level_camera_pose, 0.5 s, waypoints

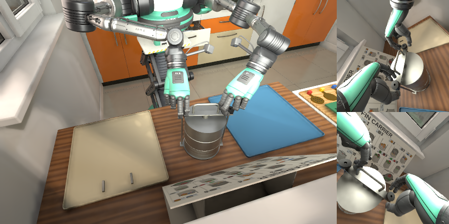R 26 418 432, -1 100 0, 2 0 -100, 35, tips 15 22 125, 24 72 126, 6 72 126, -10 40 63, -21 38 56. L 187 415 429, 0 100 0, 78 0 63, 34, tips 15 -22 124, 24 -71 125, 7 -71 125, -10 -39 63, -22 -40 56. Base. Camera 624, -3 70 71, 100 5 0
R507604358499600500502500400035t500500500i500500500m500500500r500500500l500500500 L547604357500600500578500563034t500500500i500500500m500500500r500500500l500500500 B500500500

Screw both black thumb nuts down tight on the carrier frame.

R507604358501600500578499437034i499500500r500500504l501500503 L547604357501600500508500600035t500501500i500499500r500499503l501501503
